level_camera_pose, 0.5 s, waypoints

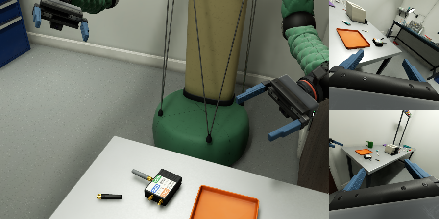R -259 346 818, 29 11 -95, -85 -43 -31, 110. L 205 455 597, -89 21 -39, -43 -18 88, 110. Camera 552, 0 59 81, 100 0 0
R435587455529511405415457469110 L551614399411521461457482588110

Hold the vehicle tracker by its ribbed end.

R435601455529511405415457469110 L551628399411521460457482588110
